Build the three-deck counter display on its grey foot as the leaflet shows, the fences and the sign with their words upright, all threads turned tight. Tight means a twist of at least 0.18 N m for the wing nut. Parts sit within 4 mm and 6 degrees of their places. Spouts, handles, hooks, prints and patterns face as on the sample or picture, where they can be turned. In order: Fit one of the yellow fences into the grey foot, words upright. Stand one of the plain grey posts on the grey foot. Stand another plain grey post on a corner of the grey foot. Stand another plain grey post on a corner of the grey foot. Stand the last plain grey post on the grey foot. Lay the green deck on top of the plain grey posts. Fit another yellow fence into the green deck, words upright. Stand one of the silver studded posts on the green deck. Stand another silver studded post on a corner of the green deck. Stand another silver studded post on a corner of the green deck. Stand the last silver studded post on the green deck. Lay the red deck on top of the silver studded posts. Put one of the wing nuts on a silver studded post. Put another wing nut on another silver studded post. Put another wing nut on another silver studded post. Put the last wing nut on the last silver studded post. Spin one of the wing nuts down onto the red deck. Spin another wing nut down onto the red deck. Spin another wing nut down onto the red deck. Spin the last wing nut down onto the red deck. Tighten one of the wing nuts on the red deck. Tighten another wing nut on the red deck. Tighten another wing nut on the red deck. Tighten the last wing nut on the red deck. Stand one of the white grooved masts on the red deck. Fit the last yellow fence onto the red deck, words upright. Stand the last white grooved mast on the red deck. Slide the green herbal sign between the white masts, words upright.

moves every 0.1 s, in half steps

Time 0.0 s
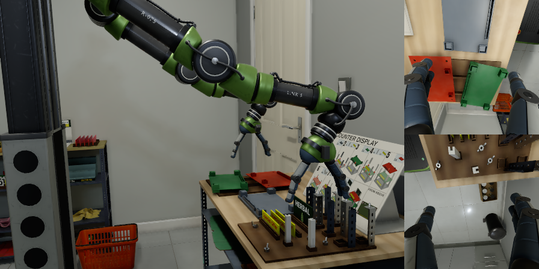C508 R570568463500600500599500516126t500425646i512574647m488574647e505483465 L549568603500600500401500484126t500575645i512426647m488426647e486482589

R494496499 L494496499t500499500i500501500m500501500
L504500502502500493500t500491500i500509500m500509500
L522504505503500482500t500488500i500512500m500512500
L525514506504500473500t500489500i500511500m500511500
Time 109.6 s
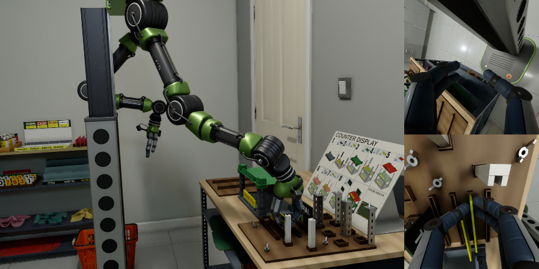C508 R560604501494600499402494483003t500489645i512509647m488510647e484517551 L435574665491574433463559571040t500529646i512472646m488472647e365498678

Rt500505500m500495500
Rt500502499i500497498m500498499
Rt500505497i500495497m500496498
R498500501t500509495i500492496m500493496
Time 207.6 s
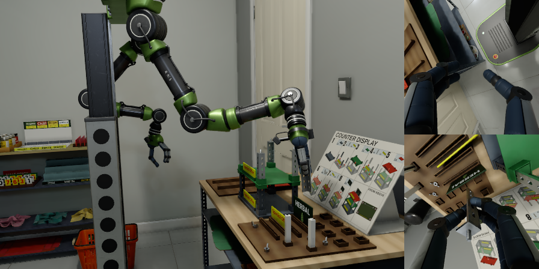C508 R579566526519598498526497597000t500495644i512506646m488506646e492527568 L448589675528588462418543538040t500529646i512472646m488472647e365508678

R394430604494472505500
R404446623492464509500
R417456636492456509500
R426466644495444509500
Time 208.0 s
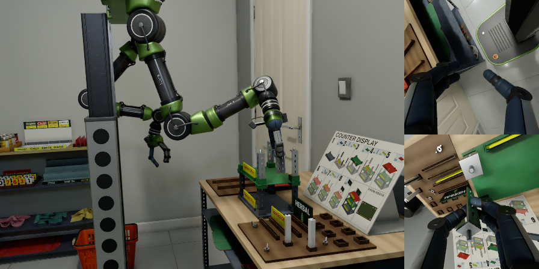C508 R563556545516599497506502600000t500495644i512506646m488506646e476534576 L448589675528588462418543538040t500529646i512472646m488472647e365508678

R432470648498432510500
R433474649500420510500
R433478649500410510500
R430482646502400509500
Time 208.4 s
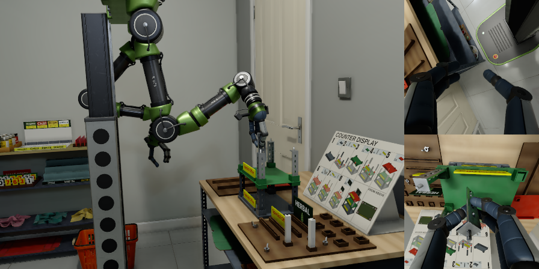C508 R552551570512599501464503593000t500495644i512506646m488506646e463536580 L448589675528588462418543538040t500529646i512472646m488472647e365508678

R431488643504392505500
R435504632505392503500
R442520616506400501500
R459538579504430499500
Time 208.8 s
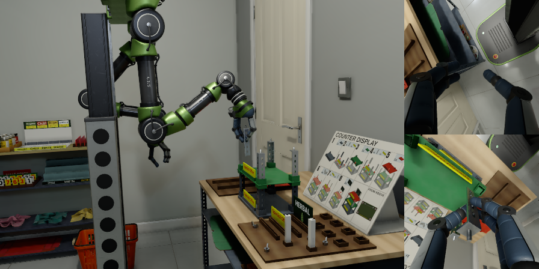C508 R541551593506600508417501556000t500495644i512506646m488506646e450537579 L448589675528588462418543538040t500529646i512472646m488472647e365508678

R477546544504460499500t500510496m500490496
R491540518
hold
hold
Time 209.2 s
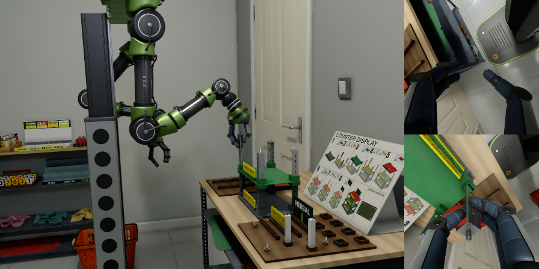C508 R538557599505599510409500540000t500495645i512506646m488506646e444537577 L448589675528588462418543538040t500529646i512472646m488472647e365508678

hold
hold
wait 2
R502500499
R503502500
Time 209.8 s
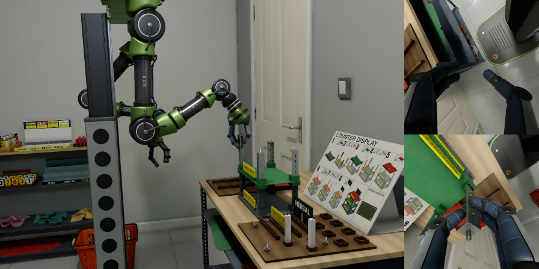C508 R538558599505599511409500540000t500495645i512506646m488506646e444537577 L448589675528588462418543538040t500529646i512472646m488472647e365508678

hold
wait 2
R499500498
R500502497501504502500
R500506497503510503500
